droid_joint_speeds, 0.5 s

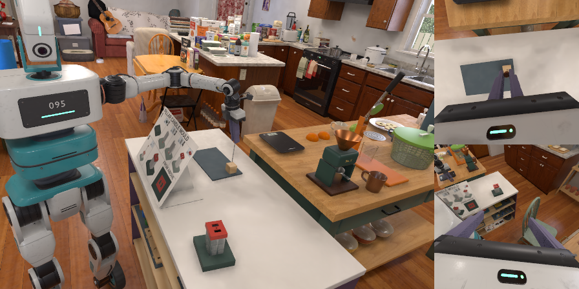R joints 80 117 -14 124 -29 86 7, 233 -282 510, 57 52 -64, 56 -81 -16, 128. L joints 81 96 -76 86 -101 89 65, 349 675 189, 7 22 -97, 96 -26 1, 15. Torso joints 402. Base. Camera 1098 -278 793, -59 66 -47, 70 71 10

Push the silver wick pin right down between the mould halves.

[0.00, 0.00, 0.00, 0.00, 0.00, 0.00, 0.00, 0.00, 0.03, -0.34, 0.13, 0.12, -0.05, 0.17, 0.03, 1.00, 0.000, 0.000, 0.000, 0.000]
